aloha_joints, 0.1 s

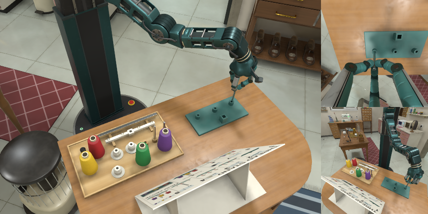R joints -27 53 54 15 -70 157, 616 310 123, 0 0 -100, -65 -76 0, 3, tips 0 -10 152, 8 5 152, -9 5 152. Torso joints 673. Camera 1064 -415 950, -50 38 -77, 59 81 1
[-0.480, 0.925, 0.949, 0.263, -1.227, 2.748, 0.02, 0.000, -0.010, 0.152, 0.008, 0.005, 0.152, -0.009, 0.005, 0.152, 0.673]

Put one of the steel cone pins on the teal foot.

[-0.478, 0.923, 0.947, 0.264, -1.223, 2.746, 0.00, 0.000, -0.004, 0.149, 0.001, -0.001, 0.147, -0.001, -0.001, 0.148, 0.673]
